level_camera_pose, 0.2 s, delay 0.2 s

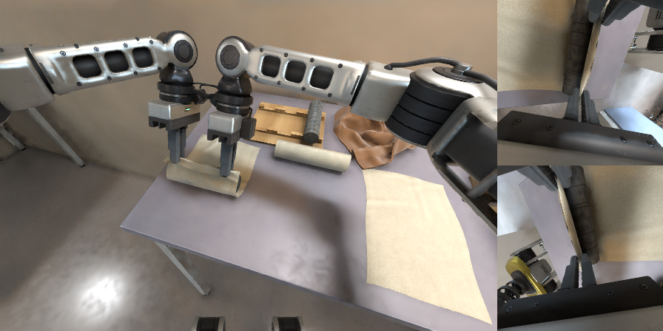R -46 333 284, -14 90 -41, 29 43 86, 7. L -160 333 322, -13 91 -40, -29 -42 -86, 7. Base. Head 0 49. Camera 400, 0 75 66, 100 0 0
R489583321486590459529543586007 L460583331487591460471458414007 B500500500 E500500

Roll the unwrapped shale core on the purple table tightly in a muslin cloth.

R490585324483586451527552581006 L461585334483586452473449418005
